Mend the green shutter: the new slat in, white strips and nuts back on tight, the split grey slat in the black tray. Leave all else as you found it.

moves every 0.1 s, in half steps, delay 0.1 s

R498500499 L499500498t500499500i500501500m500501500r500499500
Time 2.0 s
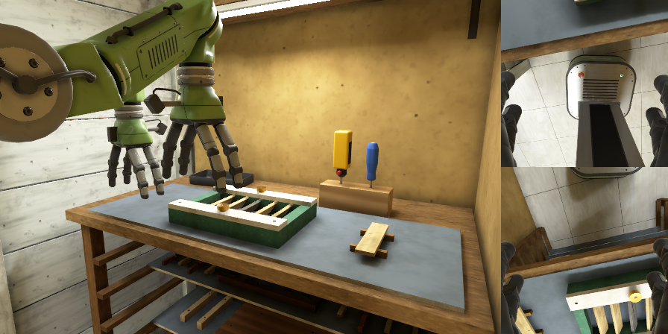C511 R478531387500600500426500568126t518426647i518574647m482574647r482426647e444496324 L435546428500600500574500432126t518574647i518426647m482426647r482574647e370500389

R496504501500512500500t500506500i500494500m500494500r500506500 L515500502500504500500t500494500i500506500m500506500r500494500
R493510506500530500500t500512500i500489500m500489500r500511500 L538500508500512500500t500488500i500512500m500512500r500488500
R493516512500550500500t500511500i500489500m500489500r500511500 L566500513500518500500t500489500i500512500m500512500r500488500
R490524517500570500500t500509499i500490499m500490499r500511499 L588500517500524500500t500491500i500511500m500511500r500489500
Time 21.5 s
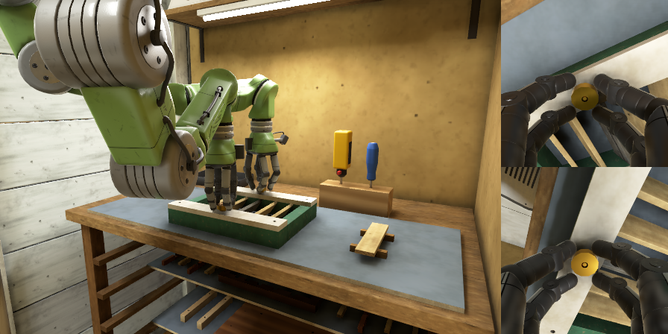C511 R483557432500600500525500597012t518486647i518514647m482514647r482485647e468521361 L507557472500600500544500410015t518515646i518484646m482485646r482515646e438493437

R500500500500594500500t500505500i500495500m500495500r500505500 L498502499500594500500t500496500i500504500m500504500r500496500
R498500501500546500500t500505500i500494500m500495500r500505500 L499498498500546500500t500496500i500504500m500504500r500496500
R498500499t500505500i500494500m500495500r500505500 L498498499500512500500t500496500i500504500m500504500r500495500
Rt500505500i500495500m500495500r500505500 Lt500496500i500504500m500505500r500495500
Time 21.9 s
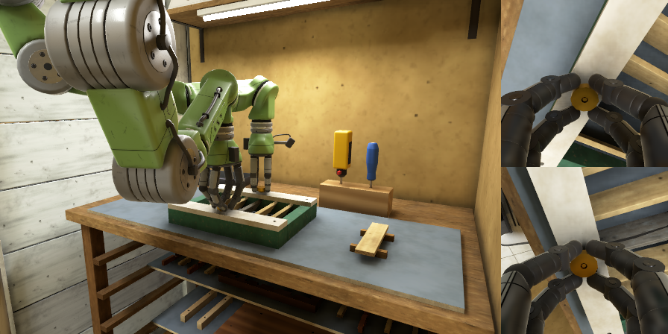C511 R484558432500600500572500570001t518491647i518509647m482509647r482490647e468523362 L507558471500600500492500400006t518511646i518489646m482489646r482511646e438491437

Rt500502499i500498499m500498499r500503499 Lt500496500i500505500m500505500r500495500
R498500499500474500500t500506497i500492496m500493497r500507497 L498498501500472500500t500495500i500505500m500505500r500495500
R499500498500426500500t500509496i500487494m500488495r500512495 L498498501500426500500t500499499i500501499m500502499r500498499
R499498498500390500500t500511495i500484492m500485493r500514493 L498498501502392499500t500495498i500507497m500508497r500492497
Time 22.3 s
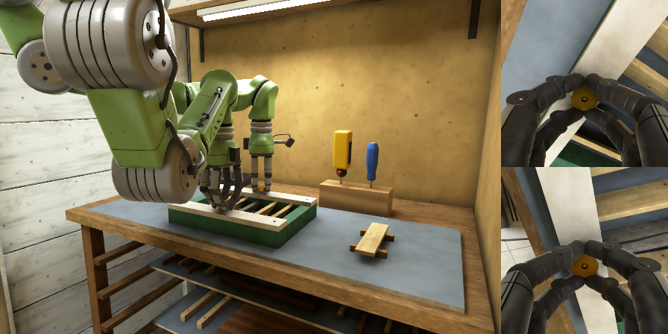C511 R483558432500600500560500580000t519494646i518507647m482506646r482493646e468523362 L507558472500600500507500400000t518507647i518493647m482492647r482507647e438491437

R498498499500380500500t500508497i500486494m500489495r500511495 L499498498502380499500t500491496i500512495m500513494r500487494
R498496499500380500500t499507497i500486494m500489495r500511495 L499498498501378498500t500489495i500514494m500515493r500485493
R498496499500380500500m500490495 L499498498499380498500
R498498499500378500500t499506497 L500496500500380500500
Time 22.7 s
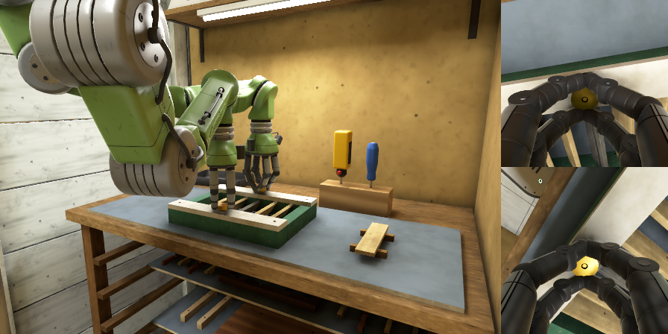C511 R484558432500600500477500597000t519498645i518505647m482503645r482496646e468520361 L507558471500600500581500442000t519506646i518495646m482496646r482502645e437495437

R498498499500378500500 L500496500500378500500r500490495
R499496498500378500500 L500496500502378499500
R499496498500380500500 L498496501500378500500
R498498499500380500500 L498498501500378500500
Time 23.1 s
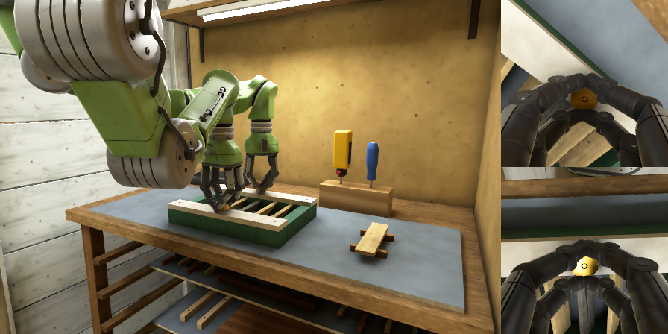C511 R484558432500600500409500542000t519498645i518504647m482503645r482496646e467517360 L507558471500600500596500527000t519506646i518495646m482496646r482502645e438498437

R498498499500378500500 L498498501500380500500
R499496498500378500500 L498496501500378500500
R499496498500380500500 L498496501500378500500
R499498498502380499500 L498496501502378499500
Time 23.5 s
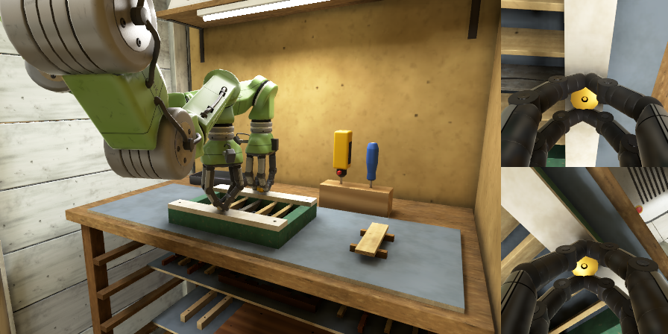C511 R483558432500600500411500455000t519498645i518504646m482502645r482496646e467514359 L507558471500600500538500592000t519506646i518495646m482496646r482502645e438500437

R499496498502380499500 L498496501502380499500
R498496499500378500500 L498498499500380500500
R498498499500378500500 L498498499500378500500
R498496499502380499500 L498496499500378500500
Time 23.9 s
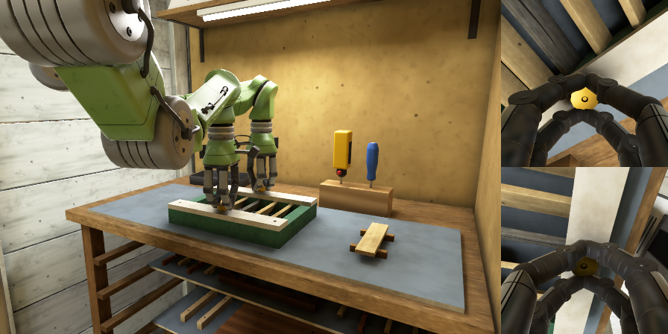C511 R484558432500600500479500402000t519498645i518504646m482502645r482496646e467510358 L507558472500600500452500588000t519506646i518495646m482496646r482502645e438502437

R498496499502378499500 L498496499499378498500
R498496499500378500500e499450496 L498496499499378498500e501506502
R498496499500380500500 L498496499500380500500
R498498499500380500500 L498498499500380500500
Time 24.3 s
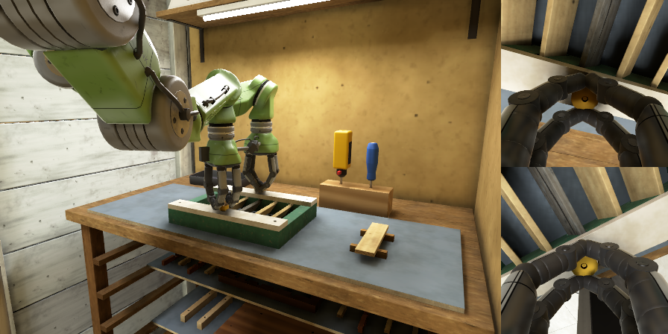C511 R484558432500600499564500423000t519498645i518504647m482502645r482496646e467504357 L507558472500600500401500516000t519506646i518495646m482496646r482502645e438504438

R498496501502378499500 L498496499502380499500
R498496501500378500500t499504498i500489495m500493497r500509496e500492500 L498496499500378500500t499492496i500510495m500509495r500492496
R498496499500380500500t499496499i500499497m500502499r500500498 L498496499499378498500t499500499i500501498m500500498r500501499e504504501
R498494499500406500500t499487501i500510500m500512501r500490500e501504502 L499494498499406498500t500509500i500491500m500490500r500512501e500500500
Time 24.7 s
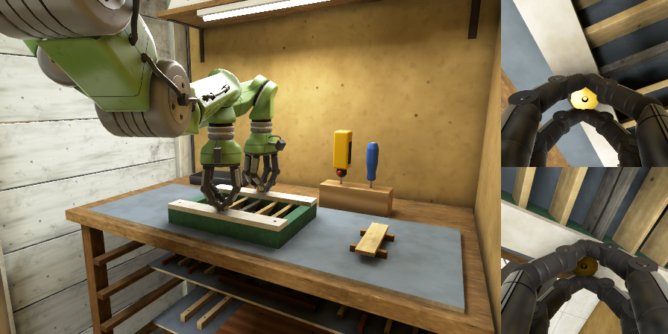C511 R484558432500600500600500502000t519498645i518504647m482502645r482496646e467499357 L507558472500600500426500433000t519507646i518495646m482496645r482502645e438505438

R496496499500454500500t499485501i500513500m500515501r500487501 L499496498502454499500t500511500i500488501m500487501r500516501
Rt499486502i500513501m500515502r500487502 Lt500511501i500486502m500486502r500516502
Rt500494501i500508501m500512501r500492501 L498498499500498500500t500505500i500491501m500492501r500513501
R499500498500500500500i500503500m500505500r500497500 Li500497500m500497500r500505500
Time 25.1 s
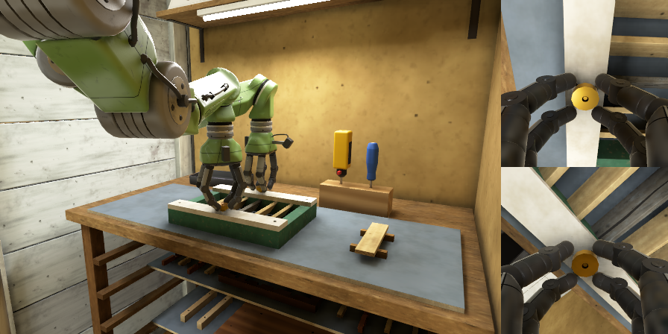C511 R483557432500600500594500533019t518482647i518517647m482517647r482483647e467500357 L507557471500600500451500413020t519518647i518483647m482483646r482517646e438505437

Rt500501500m500499500 Lt500499500r500499500
Rm500498500r500501500 L498498499i500501500
Rm500498500
hold
R498498499500528500500 L498498499500528500500
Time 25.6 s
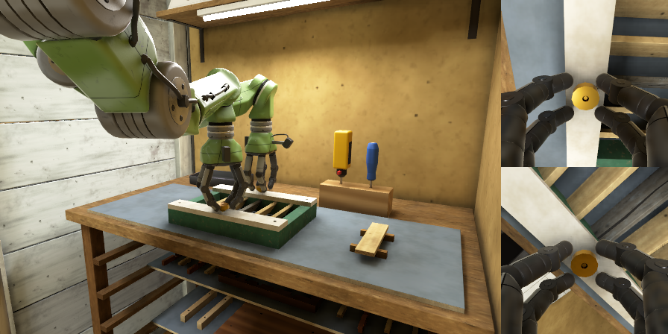C511 R484557432500600500594500534020t518482647i518518646m482519647r482482647e467500357 L507557472500600500451500413021t519518647i518481647m482482646r482519647e438505438

R498496499500576500500 L498496499500576500500
R500496500500608500500 L498496499500608500500
R500496500500618500500 L498496499500618500500
R498498499500620500500 L498496501500622500500
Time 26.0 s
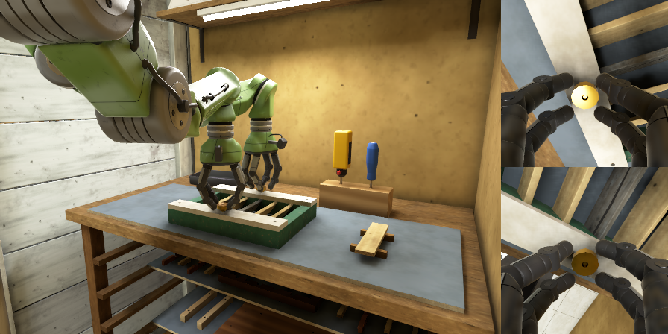C511 R484557432500600500599500487020t518482647i518518646m482518647r482482647e467502357 L507557471500600500417500445020t519518647i518482647m482482646r482518647e438505438

R498498499500620500500 L500496500500622500500
R498500499500622500500 L498500499500622500500
R498500499500622500500 L497500497500620500500
R498500499500622500500 L498498499500620500500
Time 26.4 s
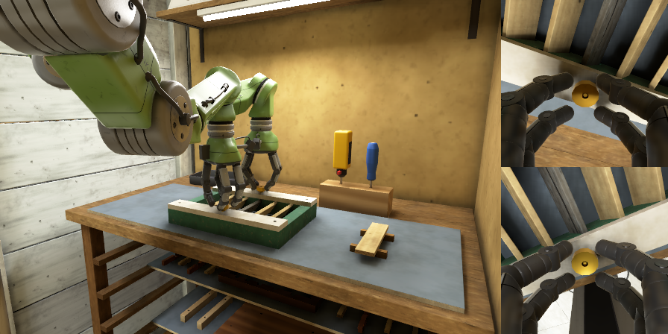C511 R483557432500600500552500414020t518482647i518518646m482518647r482482647e467506357 L507557471500600500405500531020t519518647i518482647m482482646r482518647e438503438

R498498499500620500500 L499498498500622500500
R500498500500620500500 L498500499500622500500
R500500500500620500500 L498500499500620500500
R498500499498622501500 L498498501502620499500
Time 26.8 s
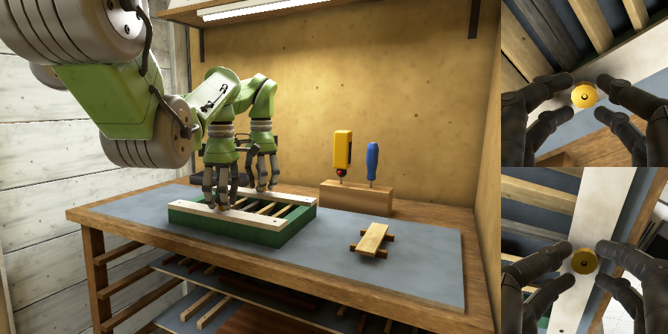C511 R484556432500600501465500406020t518482647i518518646m482518647r482482647e467510358 L507557471500600500465500594020t519518647i518482647m482482646r482518647e438502437

R498500499498622501500 L498498499502622499500
R498500501500620500500 L497498497500622500500e502484499
R499500498500620500500 L499498498500620500500
R499498498500620500500 L498498501500620500500
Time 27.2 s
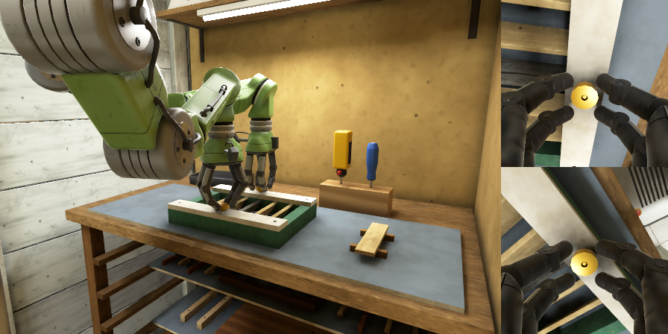C511 R484557432500600500405500469020t518482647i518518646m482518647r482482647e467514359 L507557471500600500552500585020t519518647i518482647m482482646r482518647e438500437

R498500499500622500500 L498500499500622500500
R498500501500620500500 L498498499500620500500
R498500501498620501500e502506506 L498498499500620500500e500496500
R498500499498622501500 L498498499500622500500
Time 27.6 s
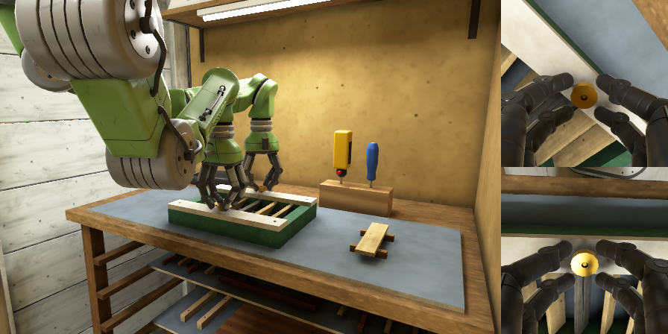C511 R484557432500600501417500555020t518482647i518518646m482518647r482482647e467518360 L507557471500600500599500513020t519518647i518482647m482482646r482518647e438497437

R498500499500622500500 L499500498500622500500e500478500
R499500498500620500500t500506500i500495500m500495500r500505500 L499500498500622500500t500495500i500505500m500504500r500495500
R499500498500620500500 L498502499500620500500
R499502498500620500500t500506500i500495500m500495500r500506500 L498502499499620498500t500495500i500505500m500504500r500495500
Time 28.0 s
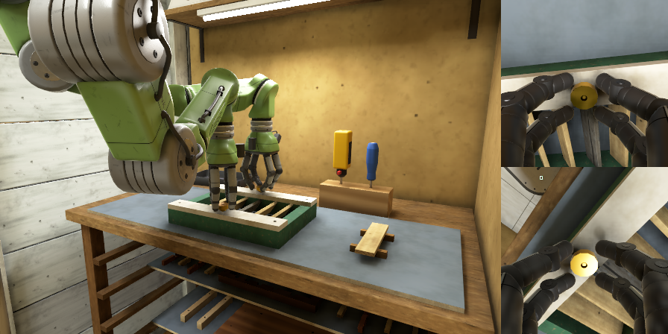C511 R484557432500600500492500600018t518483647i518518646m482518647r482483647e468520361 L507557471499600500571500430018t519517647i518482647m482482646r482517647e438494437

R498502501500620500500t500506500i500495500m500495500r500506500 L498502499499620498500t500495500i500505500m500504500r500495500
R498502501500594500500t500506500i500495500m500495500r500506500 L498500501500594500500t500495500i500505500m500504500r500495500
R498500499500546500500t500506500i500495500m500495500r500506500 L498498501500546500500t500495500i500505500m500504501r500495500
Rt500505500i500495500m500495500r500506500 Lt500495500i500506500m500504501r500495500
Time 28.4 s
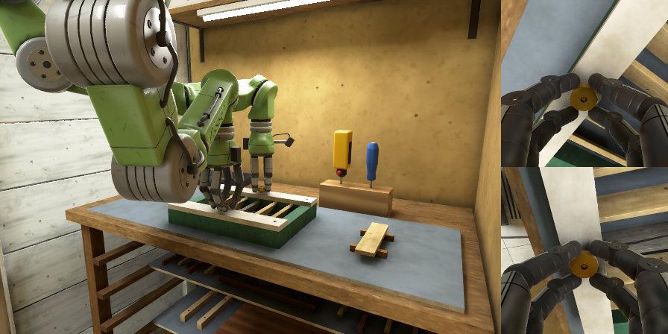C511 R484558432500600500568500574004t518491647i518511647m482511647r482490647e468523362 L507558471500600500497500400005t519510647i518489647m482487646r482511647e438492437

Rt500500499i500495500m500495500 Lt500495500i500506500m500505500r500494500
Rt500503499i500498499m500498499r500503499 L498498499500500500500i500502500m500506500r500499500
Rt500506497i500494497m500494497r500507496 Lt500497499i500504498m500504498r500496498
Rt500510496i500490495m500489495r500511494 Lt500494497i500509496m500508496r500491496
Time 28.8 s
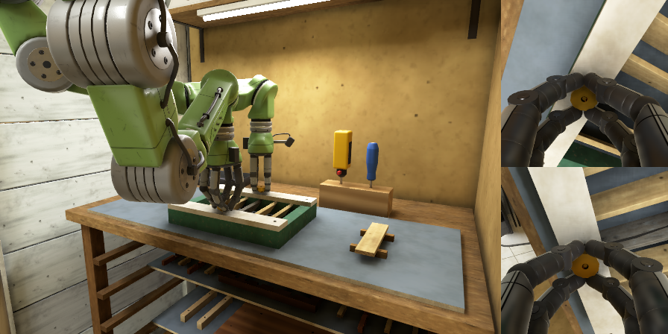C511 R483558432500600500571500570000t518493647i518508647m482508647r482493648e468523362 L507557471500600500492500400000t519506648i518492648m482491647r482508648e438492437

R499498498499474498500t500511495i500487494m500487494r500513493 L499500498500472500500t500491495i500514493m500512493r500486493
R500498500499430498500m500487494r500513494 L499498498500426500500i500515493m500512494
R498498501500398500500 L499498498500392500500t499491496i500515493m500513495r500486494
R498498499501388502500i500487494 L498496499502380499500t499493497r500489495
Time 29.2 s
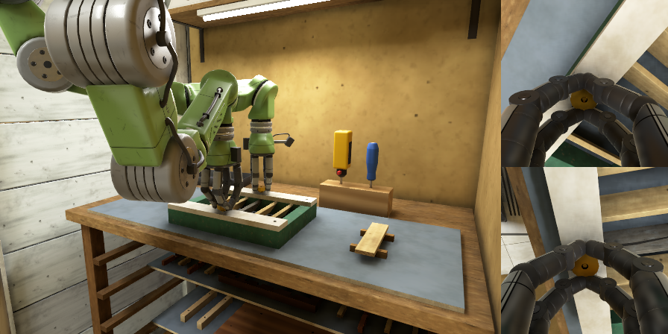C511 R484558432500600500553500585000t519496646i518507646m482504645r482497645e468522361 L507558471500600500517500401000t519502645i518496646m482495645r482504645e438492437

R498498499502386499500 L498496499502378499500m500511495
R498496501502386499500 L498496499500378500500t499492496
R498498499500386500500 L499496498500380500500i500512494
R498498499500386500500 L499496498500380500500
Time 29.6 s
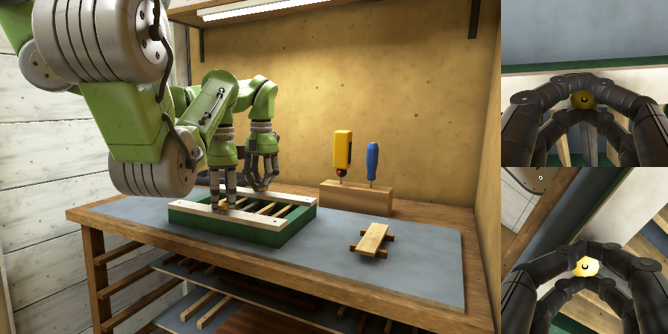C511 R484558432500600500472500596000t519498646i518506646m482504645r482497646e467520360 L507558471500600500587500451000t519503646i518496646m482496645r482503646e437496437

R498498499500386500500 L498496499500378500500
R498498499500386500500 L498496499502378499500
R498496499500386500500 L498496499502378499500
R498496499500384500500 L498496499500380500500
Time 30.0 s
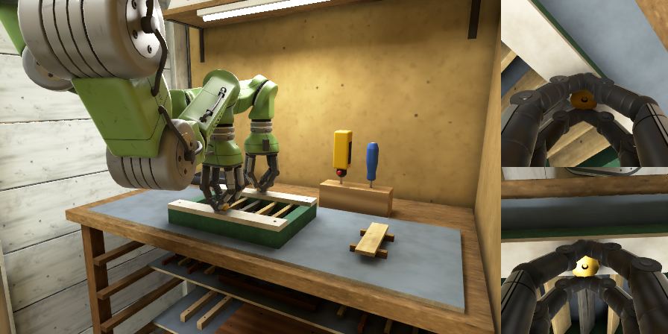C511 R484558432500600500409500542000t519498646i518506646m482503645r482497646e467517359 L507558471500600500592500538000t519503646i518496646m482496645r482503646e438498437

R498498499500384500500 L498496499499378498500
R498498499500386500500 L499496498500378500500
R498496499502386499500 L499496498500380500500
R498498499502386499500 L499496498500380500500
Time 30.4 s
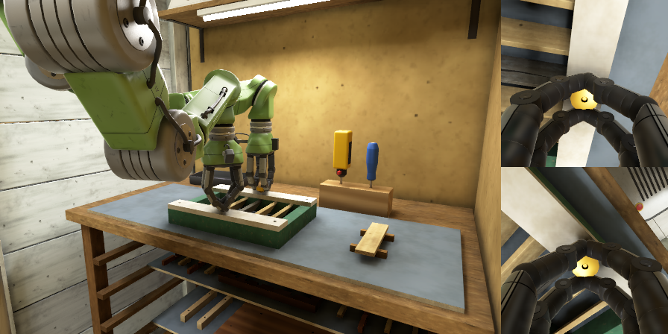C511 R484558432500600500408500460000t519498645i518506646m482503645r482497646e467514359 L507558471500600500528500596000t519503646i518496646m482496645r482503646e438500437

R498498499500386500500 L498496499500378500500
R498496499499386498500 L498496499500378500500
R499496498499386498500 L498496499500378500500
R499498498500386500500 L498496499502380499500
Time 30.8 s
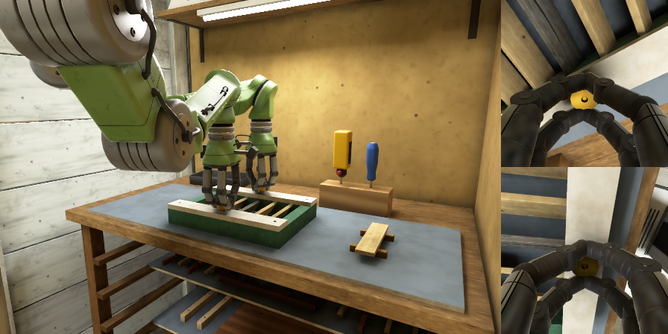C511 R483558432500600500470500405000t519498645i518506646m482503645r482497646e467510358 L507558471500600500442500581000t519503646i518496646m482496645r482503646e438502437

R499496498502386499500e498454494 L499496498502380499500e502504499
R499496498502384499500 L499496498500378500500
R499498498500386500500 L498496499499378498500
R498496499500386500500 L498496499499378498500
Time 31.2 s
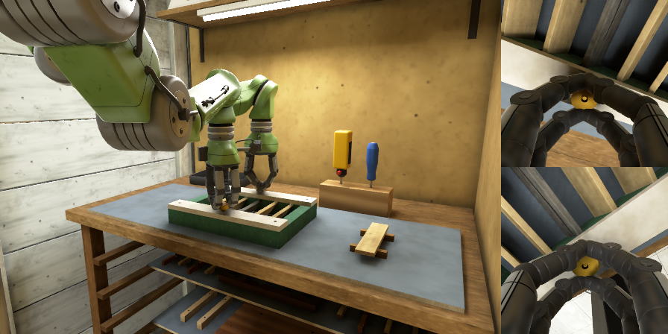C511 R484558432500600500552500415000t519499645i518506646m482503645r482497646e467503357 L507558471500600500400500505000t519503646i518496646m482496645r482503646e438503437

R498496499502386499500t499505497i500491495m500493496r500509495 L498496499500380500500t499494497i500510495m500509496r500491495
R498496499502386499500t499496499i500499498m500501499r500499498 L498494499500380500500t499502499i500500498m500500499r500501498
R498496501500410500500t499487501i500509500m500511501r500489500 L498494499502404499500t499512501i500490501m500490501r500511501
R498494501500456500500t499484501i500512501m500514502r500485501 L498496499500452500500t499514501i500486501m500487501r500514501
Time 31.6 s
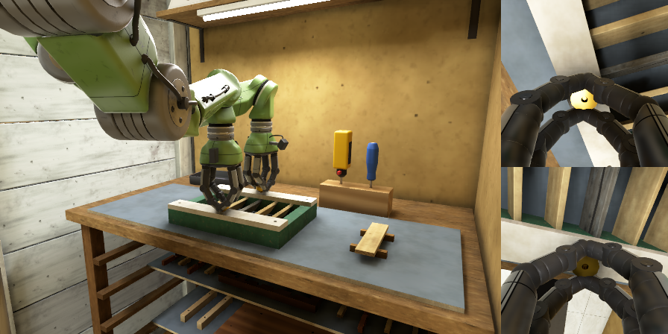C511 R484558432500600500598500482000t519498645i518506645m482504645r482497645e467500356 L507557471500600500433500425000t519504646i518496645m482495646r482504645e438504437

Rt499485502i500512502m500515503r500485502 L498496499t499514501i500485502m500487501r500515502
Rt500493501i500507502m500512502 Lt500506500i500490501m500492501r500512501
Rt500499500i500502500m500504500r500497500 Li500496500m500497500r500504500
Rm500500499 Lt500499500i500500499r500499500
